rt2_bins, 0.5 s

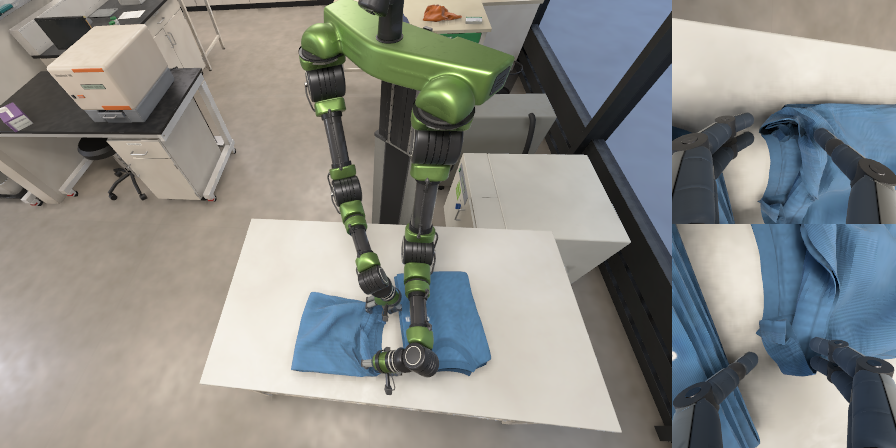R 366 326 853, 15 -8 -99, 64 -75 16, 57, tips 0 -37 145, 12 36 146, -12 37 147. L 514 456 850, 10 -11 -99, 65 -74 15, 66, tips 0 42 146, 12 -41 146, -12 -40 147. Base. Camera 667 536 1960, -33 -46 -83, -73 67 -8

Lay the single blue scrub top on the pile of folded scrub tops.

0 128 127 117 126 128 128 141 128 128 128 128 128 128 128 128 128 129 128 119 126 127 128 120 128 128 128 128 128 128 128 128 128 128 128 128
